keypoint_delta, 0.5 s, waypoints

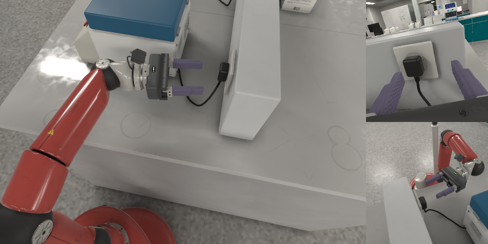R 47 424 361, 100 0 -2, -2 -2 -100, 72. Camera 1436, 2 87 48, 100 -2 0

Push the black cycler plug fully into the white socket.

R485470467483541532506545523
